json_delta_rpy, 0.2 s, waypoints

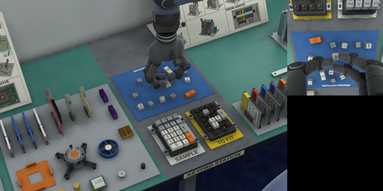R 801 67 897, 0 0 -100, -4 100 0, 4, tips 0 -16 158, 15 16 161, -15 5 159. Camera -237 438 1964, 67 -19 -72, -31 -95 -3

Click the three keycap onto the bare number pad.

{"arm": {"position": {"x": -50.2, "y": -23.9, "z": 6.0}, "rotation": {"roll": 0.0, "pitch": 0.1, "yaw": 40.6}, "grip": 0.00, "thumb": {"thumb_x": 0.0, "thumb_y": 2.6, "thumb_z": -1.9}, "index": {"index_x": 0.0, "index_y": -4.6, "index_z": -2.9}, "middle": {"middle_x": 0.0, "middle_y": -0.3, "middle_z": -0.2}}}
